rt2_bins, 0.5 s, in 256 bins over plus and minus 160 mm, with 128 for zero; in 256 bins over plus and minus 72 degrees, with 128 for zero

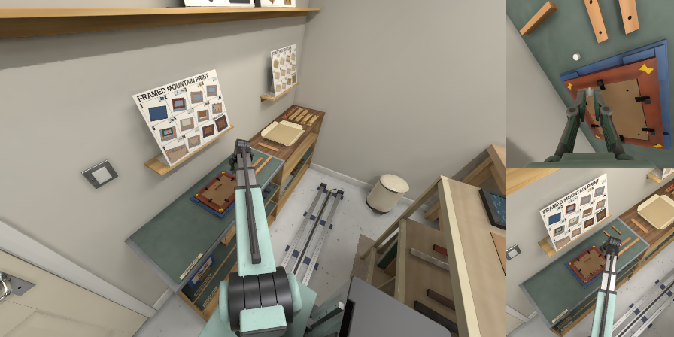R 541 -498 107, 37 -3 -93, -87 34 -35, 13. Base. Head -56 42. Camera 1 100 840, 41 -62 -67, -83 -55 0

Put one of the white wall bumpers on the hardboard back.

0 106 207 131 191 106 96 255 128 128 128 128 128
